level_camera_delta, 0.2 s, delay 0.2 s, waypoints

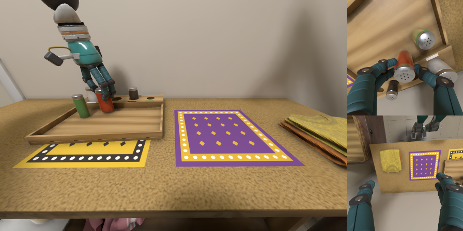R 284 -182 213, 0 100 0, -100 0 0, 126, tips 0 -75 146, 12 74 147, -12 74 147. L -233 119 367, 5 99 12, -87 -1 49, 33, tips 0 26 145, 12 -25 147, -12 -25 147. Base. Head 0 29. Camera 1042, 0 48 88, 100 0 0

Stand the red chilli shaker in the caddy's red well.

R500500500 L502460530500510499485t500473489i500520493m500522493 B500500500 E500500
